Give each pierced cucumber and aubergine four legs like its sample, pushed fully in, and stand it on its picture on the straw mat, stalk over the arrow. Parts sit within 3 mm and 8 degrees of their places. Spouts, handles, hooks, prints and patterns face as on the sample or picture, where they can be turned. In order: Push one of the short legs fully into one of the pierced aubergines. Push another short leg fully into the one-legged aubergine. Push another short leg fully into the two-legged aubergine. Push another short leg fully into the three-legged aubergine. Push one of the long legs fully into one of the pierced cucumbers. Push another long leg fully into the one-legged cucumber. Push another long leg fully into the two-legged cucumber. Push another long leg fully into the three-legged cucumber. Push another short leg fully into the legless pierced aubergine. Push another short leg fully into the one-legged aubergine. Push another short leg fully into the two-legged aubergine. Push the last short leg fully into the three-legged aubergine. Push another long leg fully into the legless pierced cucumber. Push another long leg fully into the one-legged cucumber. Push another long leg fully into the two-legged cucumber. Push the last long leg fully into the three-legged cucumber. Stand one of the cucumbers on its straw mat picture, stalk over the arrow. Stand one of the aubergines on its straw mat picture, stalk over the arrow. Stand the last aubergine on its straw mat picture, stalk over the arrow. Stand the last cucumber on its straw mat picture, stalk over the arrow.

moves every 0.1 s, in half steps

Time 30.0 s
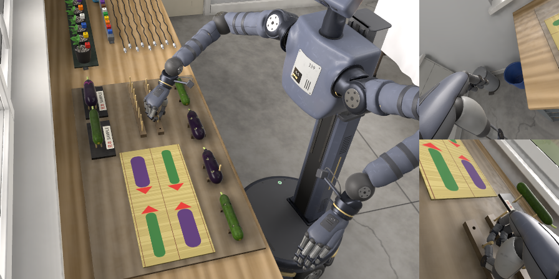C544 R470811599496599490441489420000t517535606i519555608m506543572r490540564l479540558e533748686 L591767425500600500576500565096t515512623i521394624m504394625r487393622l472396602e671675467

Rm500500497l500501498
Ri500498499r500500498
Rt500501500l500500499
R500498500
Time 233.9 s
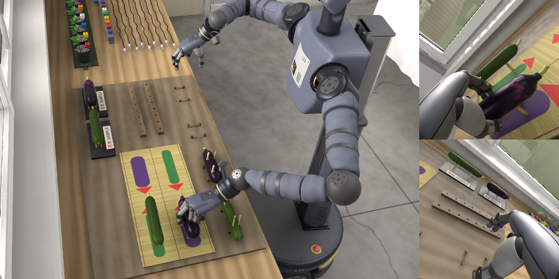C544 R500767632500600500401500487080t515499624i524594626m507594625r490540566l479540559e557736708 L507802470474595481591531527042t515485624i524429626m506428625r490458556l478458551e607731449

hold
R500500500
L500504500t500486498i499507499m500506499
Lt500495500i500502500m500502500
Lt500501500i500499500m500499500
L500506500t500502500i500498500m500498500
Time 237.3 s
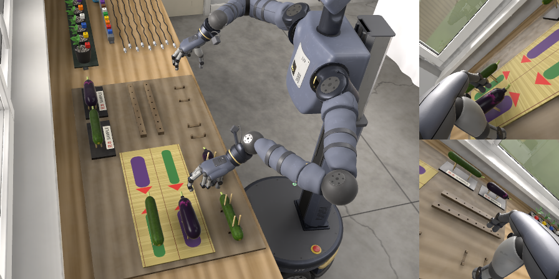C544 R499767632500600500401500487080t515499624i524594626m507594625r490540566l479540559e557736708 L519788498482598488594521528080t515500625i524405625m506406625r490460566l479461559e604732450

L528504594507502490500e442536522
L527502591509500491500
L526504588509500491500
L526508584507502490500
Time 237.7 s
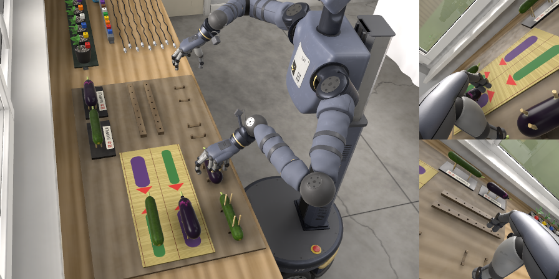C544 R499767632500600500401500487080t515499624i524594626m507594625r490540566l479540559e557736708 L525789518488599494595513528080t515500625i524405625m506406625r490460566l479461559e592741455

L521516566506502492500
L514522546504500495500
L508522526
L504518511
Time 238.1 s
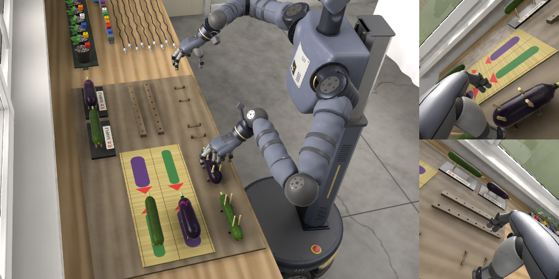C544 R499767633500600500401500487080t515499624i524594626m507594625r490540566l479540559e557736708 L528793529492600497596508528080t515500625i524405625m506406625r490460566l479461559e585749461

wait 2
L500500500
hold
L500502500t500497500i500505500m500504500
L500512500496500498500t500496500i500506500m500505500
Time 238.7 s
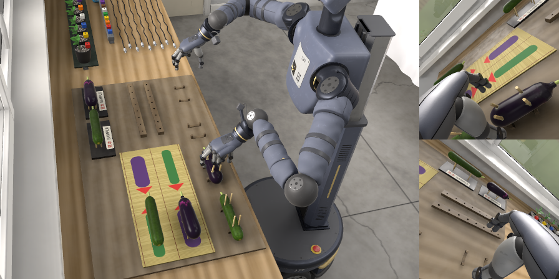C544 R499767632500600500401500487080t515499624i524594626m507594625r490540566l479540559e557736708 L529795529492600497596508528078t515500625i524406625m506407625r490460566l479461559e585749461

L499524502493500497500t500496500i500506500m500505500
L498540504486500496500t500496500i500506500m500505500e478518521
L498552504483500494500t500496500i500506500m500505500
L498550504485500495500t500496500i500506500m500505500
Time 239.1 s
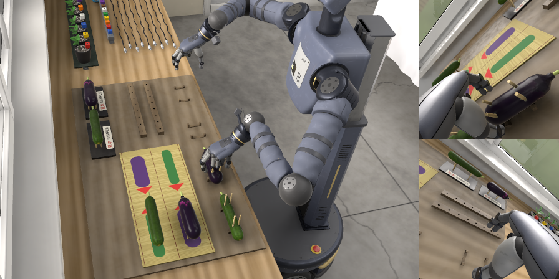C544 R499767633500600500401500487080t515499624i524594626m507594625r490540566l479540559e557736708 L528803530495599488596508527066t515495625i524415625m506414625r490460566l479461559e581753465

L500542500490498498500t500496500i500506500m500505500
L501528498494498499500t500496500i500505500m500505500
L499514497t500496500i500505500m500505500
L500506500t500496500i500505500m500505500
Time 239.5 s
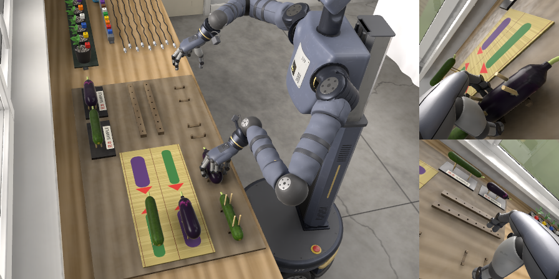C544 R499767632500600500401500487080t515499624i524594626m507594625r490540566l479540559e557736708 L528809529497598483596508528055t515490625i524421625m506420625r490460566l479461559e580757468

Lt500496500i500505500m500505500
Lt500496500i500499500m500505500
Lt500496500i500499500m500499500
Lt500495500
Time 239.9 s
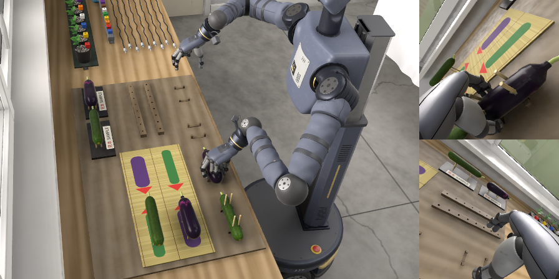C544 R499767632500600500401500487080t515499624i524594626m507594625r490540566l479540559e557736708 L528810529497598483596508528049t515486625i524423625m506423626r490460566l479461559e580757468

Lt500497500i500502500m500503499
Lt500491498i499506499m500509498r500499498l500500498
Lt501484497i499510499m500512497r500500497
Lt501481496i499510498m500512497l501500497
